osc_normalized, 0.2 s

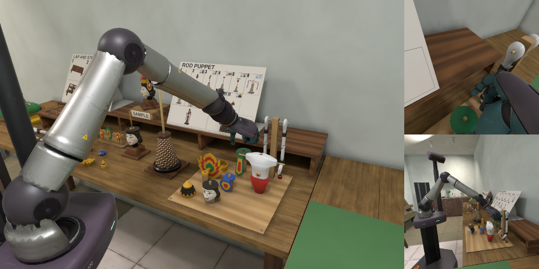R 498 519 130, -2 37 -93, 100 8 1, 45, tips 15 5 125, 15 88 125, 6 44 74, -10 40 66, -22 39 59. Base. Camera 446 -421 592, -10 90 -42, 99 9 -4

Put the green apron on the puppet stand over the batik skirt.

[-0.007, -0.001, -0.088, 0.000, 0.000, 0.000, 0.06, 0.000, 0.000, 0.000, 0.000, 0.000, 0.000, 0.000, 0.000, 0.000, 0.000, 0.000, 0.000, 0.000, 0.000, 0.000, 0.000, 0.000, 0.000]
